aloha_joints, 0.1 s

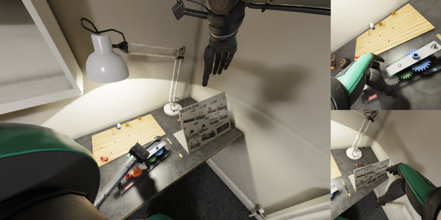R joints 119 9 -88 83 -100 89 -106, 489 86 524, 0 0 -100, 100 0 0, 96, tips 15 -12 123, 21 106 124, 4 106 125, -13 107 122, -28 104 102. L joints -24 13 -1 126 -16 -88 78, 302 308 72, 3 -16 -99, -34 -93 14, 71, tips 15 12 123, 15 -105 124, 6 -43 74, -10 -40 66, -22 -40 59. Torso joints 342. Base. Camera 94 41 671, 69 38 -62, 47 -88 -2
[-0.421, 0.223, -0.010, 2.198, -0.285, -1.544, 1.364, 0.74, 0.015, 0.012, 0.123, 0.015, -0.105, 0.124, 0.006, -0.043, 0.074, -0.010, -0.040, 0.066, -0.022, -0.040, 0.059, 2.071, 0.153, -1.535, 1.446, -1.752, 1.557, -1.851, 1.00, 0.015, -0.012, 0.123, 0.021, 0.106, 0.124, 0.004, 0.106, 0.125, -0.013, 0.107, 0.122, -0.028, 0.104, 0.102, 0.342, 0.000, 0.000, 0.000]

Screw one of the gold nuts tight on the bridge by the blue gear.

[-0.421, 0.223, -0.009, 2.201, -0.285, -1.548, 1.363, 0.72, 0.015, 0.010, 0.124, 0.015, -0.100, 0.124, 0.006, -0.043, 0.074, -0.010, -0.040, 0.066, -0.022, -0.039, 0.060, 2.071, 0.153, -1.535, 1.446, -1.752, 1.557, -1.851, 1.00, 0.015, -0.012, 0.123, 0.021, 0.106, 0.124, 0.004, 0.106, 0.125, -0.013, 0.107, 0.122, -0.028, 0.104, 0.102, 0.342, 0.000, 0.000, 0.000]
